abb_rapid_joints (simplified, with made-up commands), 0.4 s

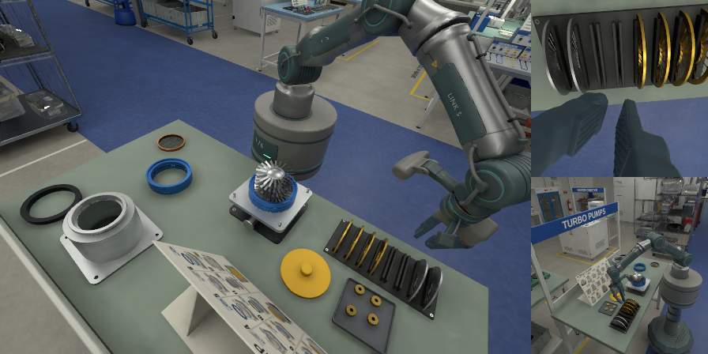R joints -69 49 72 13 70 -108, 208 610 184, -26 -10 -96, -12 -98 13, 13. Torso joints 241. Base. Camera 740 572 647, -53 -49 -69, -74 66 10
MoveAbsJ [-69.1,49.1,71.6,12.7,70.4,-108.4], v10, fine, tool0;
g_MoveTo 13.2;
Set_torso [240.9];
Set_base [0.0,0.0,0.0];

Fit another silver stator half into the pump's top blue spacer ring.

MoveAbsJ [-75.9,58.0,59.2,3.9,66.6,-112.1], v300, fine, tool0;
Set_base [0.1,0.0,0.0];
